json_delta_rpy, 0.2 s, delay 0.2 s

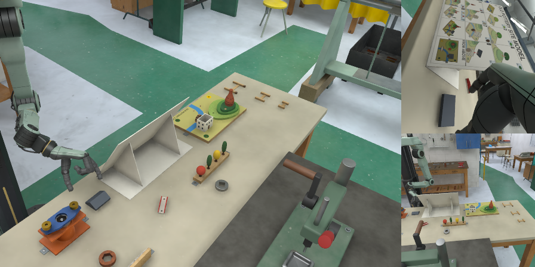R 99 -396 88, -6 -62 -78, 94 -30 17, 64, tips 20 -1 149, 20 112 150, 8 53 89, -14 49 79. Base. Camera -324 -1347 1121, 58 53 -62, 71 -69 8

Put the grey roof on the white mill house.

{"arm": {"position": {"x": 1.5, "y": -6.3, "z": -1.2}, "rotation": {"roll": -0.3, "pitch": 3.0, "yaw": 7.5}}}
